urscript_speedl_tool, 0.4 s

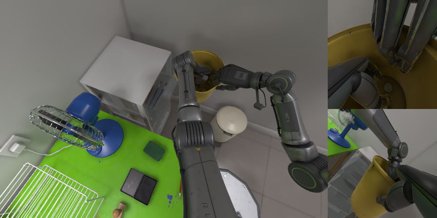R 224 599 391, -23 92 31, -86 -34 38, 0, tips 19 47 148, 25 64 149, 5 62 148, -14 63 145, -32 72 129. L 184 685 450, 13 97 -21, -69 -6 -72, 23, tips 18 -27 148, 18 -84 149, 7 -52 88, -12 -48 78, -25 -46 71. Camera 1542, -4 91 42, 100 4 0

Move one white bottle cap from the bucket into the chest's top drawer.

speedl(in_tool([0.000, 0.000, 0.000, 0.00, 0.00, 0.00]), a=5) # right
rq_move(255) # right
set_thumb([0.000, 0.000, 0.000]) # right
set_index([0.000, 0.000, 0.000]) # right
set_middle([0.000, 0.000, 0.000]) # right
set_ring([0.000, 0.000, 0.000]) # right
set_little([0.000, 0.000, 0.000]) # right
speedl(in_tool([0.001, -0.006, 0.013, 0.01, -0.01, 0.00]), a=5) # left
rq_move(203) # left
set_thumb([0.000, 0.000, 0.000]) # left
set_index([0.000, 0.000, 0.000]) # left
set_middle([0.000, 0.000, 0.000]) # left
set_ring([0.000, 0.000, 0.000]) # left
set_little([0.000, 0.000, 0.000]) # left
